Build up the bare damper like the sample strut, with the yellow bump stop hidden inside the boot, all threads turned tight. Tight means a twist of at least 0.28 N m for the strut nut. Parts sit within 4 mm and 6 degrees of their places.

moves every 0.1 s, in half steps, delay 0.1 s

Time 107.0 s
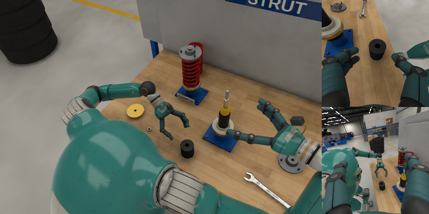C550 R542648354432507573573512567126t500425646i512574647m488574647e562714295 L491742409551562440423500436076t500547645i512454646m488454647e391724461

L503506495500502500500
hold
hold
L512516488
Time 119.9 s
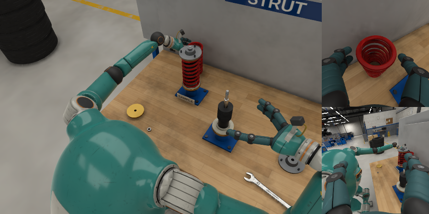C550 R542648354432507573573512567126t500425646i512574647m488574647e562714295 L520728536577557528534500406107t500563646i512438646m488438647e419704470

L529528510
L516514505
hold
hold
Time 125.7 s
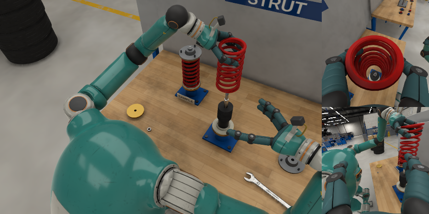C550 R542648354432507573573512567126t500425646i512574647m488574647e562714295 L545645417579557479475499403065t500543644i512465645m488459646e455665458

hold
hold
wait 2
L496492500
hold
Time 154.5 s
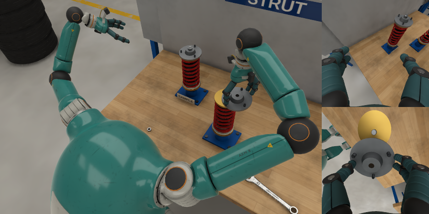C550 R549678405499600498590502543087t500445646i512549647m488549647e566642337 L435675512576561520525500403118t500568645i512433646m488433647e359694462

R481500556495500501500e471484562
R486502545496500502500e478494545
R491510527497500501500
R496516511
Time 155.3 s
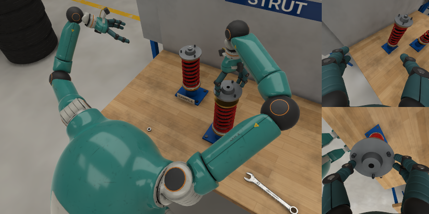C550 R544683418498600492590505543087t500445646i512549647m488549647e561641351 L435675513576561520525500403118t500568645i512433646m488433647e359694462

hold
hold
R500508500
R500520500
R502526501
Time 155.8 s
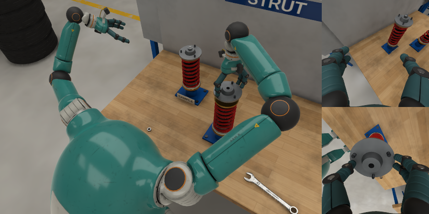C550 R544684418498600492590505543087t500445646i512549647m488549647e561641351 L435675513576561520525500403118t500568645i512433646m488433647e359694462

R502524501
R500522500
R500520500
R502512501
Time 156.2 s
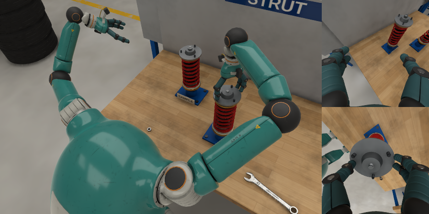C550 R544690418498600492590505543087t500445646i512549647m488549647e562644351 L435675513576561520525500403118t500568645i512433646m488433647e359694462

hold
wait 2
R500500500t500535497i500471497m500475500
Rt500520500i500489501m500489501
Rt500501504i500500503m500500503
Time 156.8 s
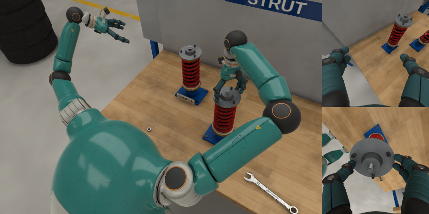C550 R544692418498600492590505543087t500445646i512549647m488549647e563645351 L435675513576561520525500403118t500568645i512433646m488433647e359694462

Rt500488502i500519501m500519500
Rt500482499i500524499m500524498
Rm500520497
Rt500490498
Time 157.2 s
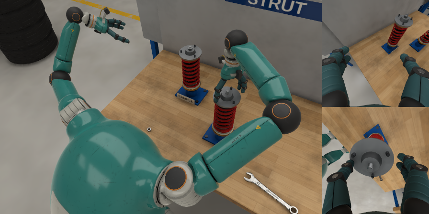C550 R544691418497600492590506543112t500436648i512564649m488564649e563645351 L435675513576561520525500403118t500568645i512433646m488433647e359694462

R500500500t500494498
Rt500496499
R502488501t500511500i500492500m500492500
R501464503t500512500i500488500m500488500
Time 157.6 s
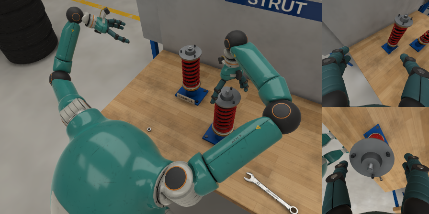C550 R544692418498600492590505543126t500425646i512574647m488573647e563645351 L435675513576561520525500403118t500568645i512433646m488433647e359694462

R500448504t500511499i500489499m500489499
R500444504t500507499i500490499m500489499
R493450505t500506500i500489500m500489500
R480462507t500506500i500488500m500487500e481470510
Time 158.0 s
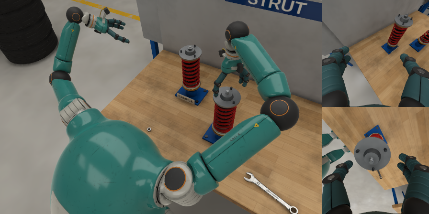C550 R544682419498600492590505543104t500438646i512560647m488559646e560641352 L435675513576561520525500403118t500568645i512433646m488433647e359694462

R455474511t500506500i500488500m500487499e473460510
R423484513503500499500t500507500i500489496m500488494e471466518
R403494515t500508500i500488491m500487489e471478527
R396504516t500508500i500487485m500487486e468486535
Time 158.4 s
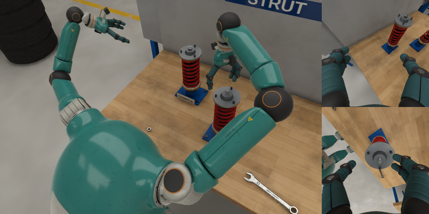C550 R535676421498600493590505543081t500446646i512545646m488543645e555634355 L435675513576562520525500403118t500568645i512433646m488433647e359694462

R396516516503500499500t500509497i500489488m500489490e470492536
R397530514t500509493i500490493m500490495e470498540
R402544513t500509489i500495497m500498498e469502542
R407556513502500501500t500512486i500496499m500496499
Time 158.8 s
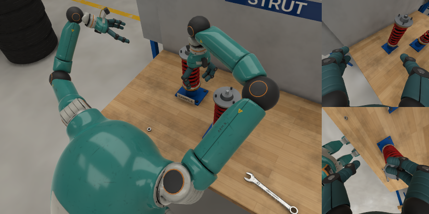C550 R512679425499600494590503543055t500457643i512530632m488528631e549632363 L435675513576561520525500403118t500568645i512433646m488433647e359694462

R413564514t500511490i500496499
R417568512503500499500t500509495i500497500
R421574509t500506499
R424576511503500499500t500496503i500498499m500497499
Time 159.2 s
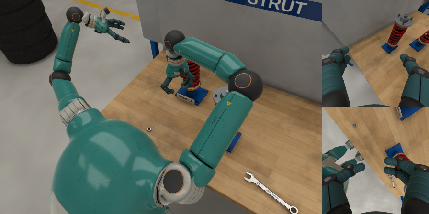C550 R493693428499600495590503543037t500471630i512525630m488525630e541635373 L435675513576562520525500403118t500568645i512433646m488433647e359694462

R427580511t500502500i500499500m500499500
R429582510503500502500
R434584510
R437588509503500499500
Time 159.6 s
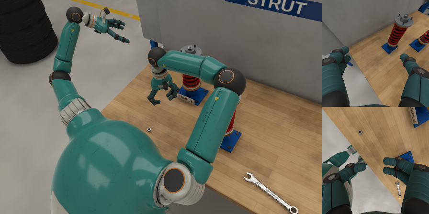C550 R477710430499600497590502543034t500473630i512524630m488523630e533642384 L435675513576562520526500403118t500568645i512433646m488433647e359694462

R440592507503500499500
R445592507
R452594507503500499500
R455596506504500500500
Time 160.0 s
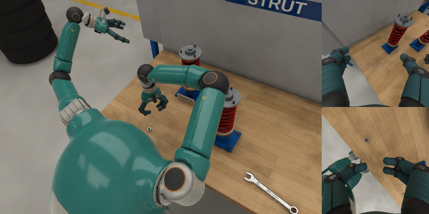C550 R463730432500600498590501543032t500474630i512524630m488524630e523653393 L435675513576562520526500403118t500568645i512433646m488433647e359694462

R459592506
R469582505503500499500
R478568501e467534513
R487552502e480524507
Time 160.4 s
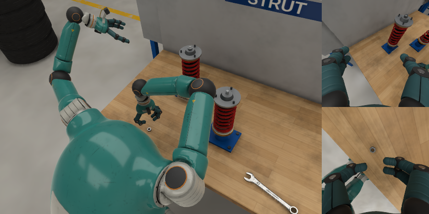C550 R455750434500600499590500543032t500474630i512524630m488524630e515665398 L435675513576562520526500403118t500568645i512433646m488433647e359694462

R495532501502500501500
R498514499
hold
hold
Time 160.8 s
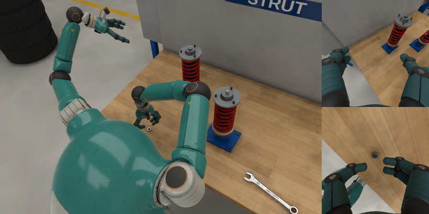C550 R453757434500600500590500543032t500474630i512524630m488524630e512669399 L435675513576561520525500403118t500568645i512433646m488433647e359694462

hold
R500518504500496500500
R498538508500492500500
R496546507500492500500
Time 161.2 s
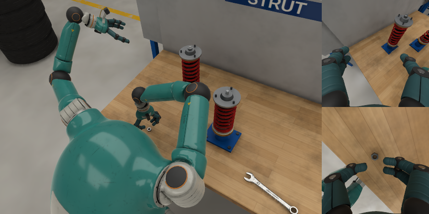C550 R453760434500600500589500545032t500474630i512524630m488524630e511670399 L435675513576561520525500403118t500568645i512433646m488433647e359694462

R498540503500494500500
R499528502500496500500
R499520502
R500516500
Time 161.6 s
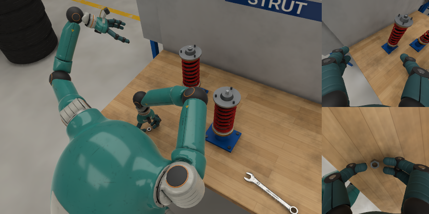C550 R452767435500600500588500548032t500474630i512524630m488524630e509676400 L435675513576561520525500403118t500568645i512433646m488433647e359694462

R500512500
R500506500
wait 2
Rt500504500i500495500m500495500
hold
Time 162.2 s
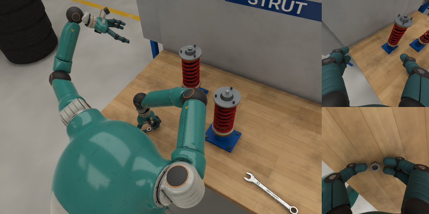C550 R452769435500600500588500548032t500475629i512524630m488524630e509678400 L435675513576561520525500403118t500568645i512433646m488433647e359694462

Rt500504500
R502502501t500503500i500496500m500495500
Ri500496501
Rt500503501i500496501m500496501
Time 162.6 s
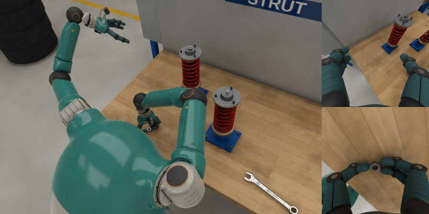C550 R452770435500600500588500548022t500479629i512518630m488518630e509678400 L435675513576561520525500403118t500568645i512433646m488433647e359694462

Rt500503501i500496501m500496501
Rt500504500i500495500m500495500
Rt500504500i500495500m500495500
Rt500499500i500495500m500501500
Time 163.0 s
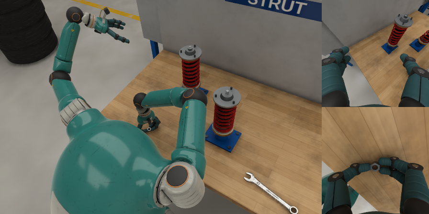C550 R452769435500600500588500548015t500482630i512514631m488514631e509678400 L435675513576561520525500403118t500568645i512433646m488433647e359694462

Ri500495500m500501500
Ri500495500
Rt500501500i500501500
Rt500503499i500500499m500498499
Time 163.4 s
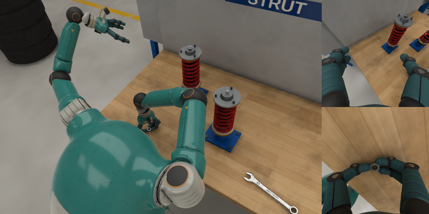C550 R452769435500600500588500548013t500481629i512508630m488514631e509678400 L435675513576561520525500403118t500568645i512433646m488433647e359694462

Rt500505498i500499499m500496499
Rt500506498i500497498m500495498
R500498500
R500490500i500496498
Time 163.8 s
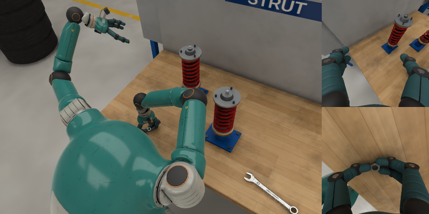C550 R452770435500600500588500548011t500483629i512509630m488514630e509678400 L435675513576561520525500403118t500568645i512433646m488433647e359694462

R500482500m500495498
R500478500
R501472498500498500500
R503462499500494500500
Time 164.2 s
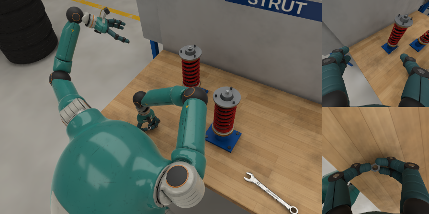C550 R452766435500600500588500548011t500483629i512508630m488514630e509676400 L435675513576561520525500403118t500568645i512433646m488433647e359694462

R513446498500490500500
R525430496500486500500
R536418493500484500500
R543408493498482499500
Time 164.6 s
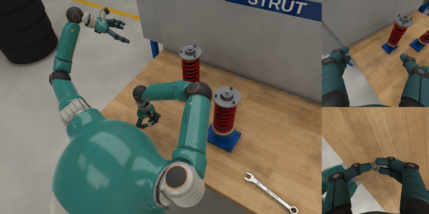C550 R455755435500600501584499555011t500483629i512508630m488514630e514668398 L435675513576561520525500403118t500568645i512433646m488433647e359694462

R548404493497480501500
R549404491497480501500
R553408489498480499500e548444465 Le498500499
R557410489500478500500e547448463
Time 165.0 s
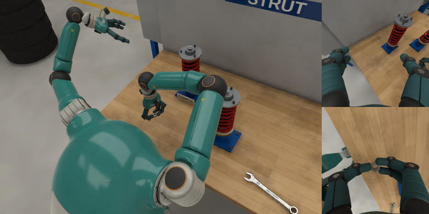C550 R465735433500600500575500566011t500483629i512508630m488514630e525656393 L435675513576561520525500403118t500568645i512433646m488433647e359694462

R562412490500478500500e550454457
R564414489498480499500e549460455
R566416490498480499500e545464454
R569418489498480499500e544468452
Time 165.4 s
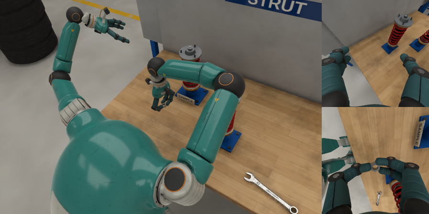C550 R478715430500600501564499577011t500483629i512508630m488514630e536646383 L435675513576561520525500403118t500568645i512433646m488433647e359694462

R572420488498480499500e543472451
R575424486497480501500e540478451
R579426488500480500500e536476449
R581432487500480500500
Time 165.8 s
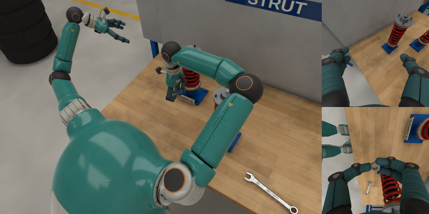C550 R494698427500600500551500586011t500483629i512508630m488514630e545639373 L435675513576561520525500403118t500568645i512433646m488433647e359694462

R585438485498480499500
R591446483498478499500
R598458483500478500500
R601470482500478500500
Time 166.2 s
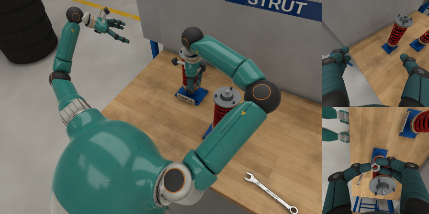C550 R513684424500600500537500593011t500483629i512508630m488514630e553637362 L435675513576561520525500403118t500568645i512433646m488433647e359694462

R603484481498478499500e531508455
R605494482498480499500e528510456
R598502483500482500500e525512461
R585510485500484500500i500497499
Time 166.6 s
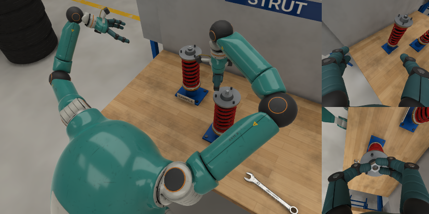C550 R535679420500600500522500598011t500483629i512508630m488514630e560639351 L435675513576561520525500403118t500568645i512433646m488433647e359694462

R567510488499486497500
R551512492499490497500
R531510495500494500500
R513506498
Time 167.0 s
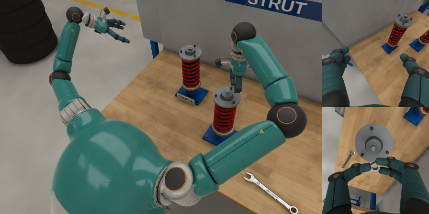C550 R550682417500600500512500599010t500483629i512508630m488514631e564642346 L435675513576561520525500403118t500568645i512433646m488433647e359694462

R503502499
hold
hold
R478502501
R459504504
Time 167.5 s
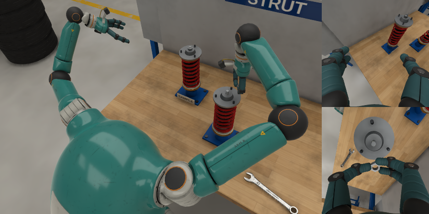C550 R552682416500600500511500599010t500483629i512508630m488514631e564643345 L435675513576561520525500403118t500568645i512433646m488433647e359694462

R451504504
R459506504
R474512501
R488516500
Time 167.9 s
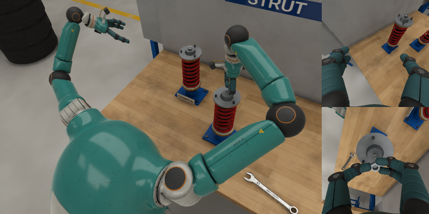C550 R543684417500600500511500599010t500483629i512508630m488514631e563643347 L435675513576561520525500403118t500568645i512433646m488433647e359694462

R496520500
R498520499
R500512500
hold
